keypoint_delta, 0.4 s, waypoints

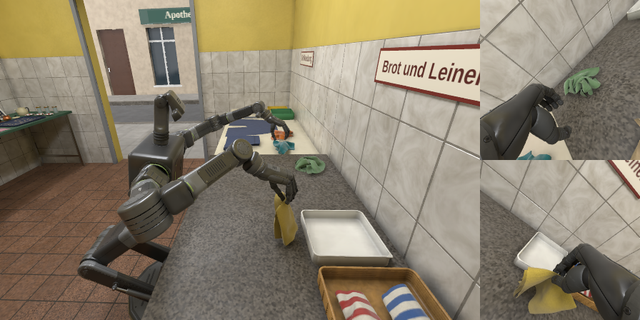R 139 431 657, 26 97 -2, 96 -26 -7, 0, tips 17 37 125, 22 52 126, 5 52 126, -12 47 122, -28 49 109. L 227 462 1339, 16 99 -5, -94 17 30, 46, tips 15 -16 124, 21 -77 125, 4 -77 125, -12 -78 122, -28 -79 109. Base. Camera 604, -1 41 91, 100 3 0

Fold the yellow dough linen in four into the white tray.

R500500501504499500496502501t503538480i497478490m500490494r500500500l500501500 L500500500496501501504499499t500500500i500499500m500499500r500500500l500500500 B500500500
